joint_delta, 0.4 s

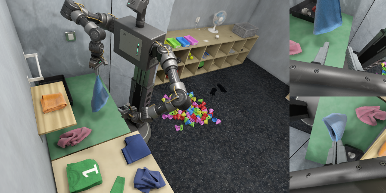R joints 117 6 -104 118 -67 18 96, 407 -41 1228, 0 0 -100, 96 28 0, 1. L joints 73 57 -119 104 -14 37 37, 381 199 1038, -19 -89 -42, -98 21 0, 43. Torso joints 935. Base. Camera 1062 803 2058, -61 -39 -69, -64 75 15

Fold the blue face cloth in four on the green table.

R484498481492508480360499 B500500500
